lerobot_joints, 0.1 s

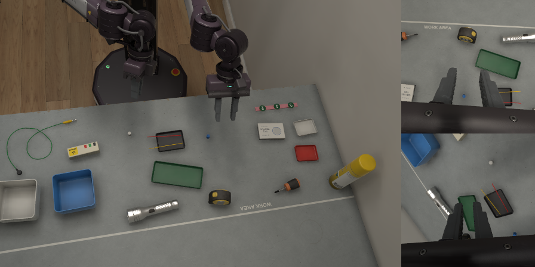R joints 32 -1 -48 81 -43 -89 16, 527 65 250, 43 -8 -90, -86 26 -44, 14. L joints 21 -6 9 94 49 -79 -51, 608 321 298, 50 7 -86, 15 -99 0, 32. Torso joints 945. Camera 1072 163 1196, -41 9 -91, -2 99 11
{"right_j1.pos": 32.3, "right_j2.pos": -1.2, "right_j3.pos": -48.3, "right_j4.pos": 80.7, "right_j5.pos": -43.0, "right_j6.pos": -88.9, "right_j7.pos": 16.5, "right_grip.pos": 12, "left_j1.pos": 20.9, "left_j2.pos": -5.5, "left_j3.pos": 8.5, "left_j4.pos": 93.7, "left_j5.pos": 49.4, "left_j6.pos": -79.1, "left_j7.pos": -50.8, "left_grip.pos": 29, "t1.pos": 945.0}

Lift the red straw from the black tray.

{"right_j1.pos": 36.0, "right_j2.pos": -1.9, "right_j3.pos": -52.1, "right_j4.pos": 77.8, "right_j5.pos": -44.9, "right_j6.pos": -85.9, "right_j7.pos": 12.9, "right_grip.pos": 12, "left_j1.pos": 21.0, "left_j2.pos": -5.5, "left_j3.pos": 8.4, "left_j4.pos": 93.6, "left_j5.pos": 49.4, "left_j6.pos": -79.1, "left_j7.pos": -50.8, "left_grip.pos": 29, "t1.pos": 945.0}
